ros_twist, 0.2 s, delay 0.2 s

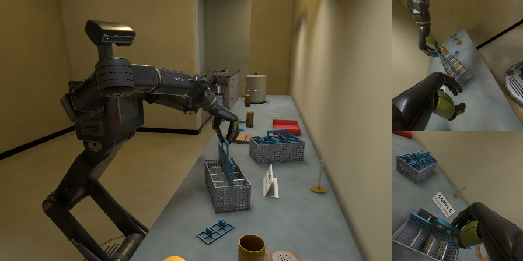R 531 -76 227, 2 -3 -100, 94 34 1, 7, tips 17 31 125, 25 52 126, 5 54 126, -12 55 121, -27 51 109. L 441 178 204, -1 0 -100, -22 98 0, 24, tips 16 -28 124, 24 -66 126, 6 -66 125, -10 -40 66, -21 -39 60. Base. Camera 676 -962 530, -27 92 -29, 96 27 -3

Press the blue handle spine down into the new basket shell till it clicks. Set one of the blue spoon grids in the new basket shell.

right_twist: {linear: {x: 0.000, y: -0.001, z: -0.020}, angular: {x: 0.00, y: 0.02, z: 0.02}}
right_gripper: {position: 0.000}
right_thumb: {thumb_x: 0.000, thumb_y: 0.000, thumb_z: 0.000}
right_index: {index_x: 0.000, index_y: 0.000, index_z: 0.000}
right_middle: {middle_x: 0.000, middle_y: 0.000, middle_z: 0.000}
right_ring: {ring_x: 0.000, ring_y: 0.000, ring_z: 0.000}
right_little: {little_x: 0.000, little_y: 0.000, little_z: 0.000}
left_twist: {linear: {x: 0.000, y: 0.000, z: 0.000}, angular: {x: 0.00, y: 0.00, z: 0.00}}
left_gripper: {position: 0.024}
left_thumb: {thumb_x: 0.000, thumb_y: 0.000, thumb_z: 0.000}
left_index: {index_x: 0.000, index_y: 0.000, index_z: 0.000}
left_middle: {middle_x: 0.000, middle_y: 0.000, middle_z: 0.000}
left_ring: {ring_x: 0.000, ring_y: 0.000, ring_z: 0.000}
left_little: {little_x: 0.000, little_y: 0.000, little_z: 0.000}
cmd_vel: {linear: {x: 0.000, y: 0.000}, angular: {z: 0.00}}
